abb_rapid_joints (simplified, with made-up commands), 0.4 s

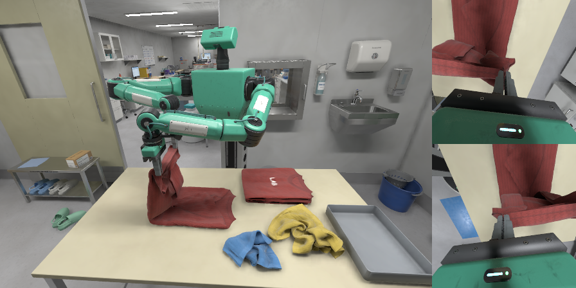R joints 96 32 -98 119 -88 83 -26, 464 -77 274, 0 0 -100, 92 38 0, 3. L joints 76 10 -67 71 70 -103 -12, 681 9 274, 0 0 -100, 93 38 0, 4. Torso joints 734. Base. Camera 1149 507 679, -80 -42 -42, -45 89 -4
T_ROB_R: MoveAbsJ [95.9,31.7,-98.1,119.2,-88.2,83.0,-25.6], v10, fine, tool0;
T_ROB_R: g_MoveTo 2.7;
T_ROB_L: MoveAbsJ [75.9,9.7,-67.4,70.9,69.6,-103.3,-11.9], v10, fine, tool0;
T_ROB_L: g_MoveTo 4.0;
Set_torso [734.2];
Set_base [0.0,0.0,0.0];

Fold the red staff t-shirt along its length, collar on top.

T_ROB_R: MoveAbsJ [99.4,38.0,-97.0,118.6,-84.2,85.6,-32.6], v150, fine, tool0;
T_ROB_R: g_MoveTo 0.0;
T_ROB_L: MoveAbsJ [80.2,2.3,-66.9,61.0,69.6,-104.0,-13.7], v150, fine, tool0;
T_ROB_L: g_MoveTo 0.0;
Set_base [-0.1,0.2,0.0];
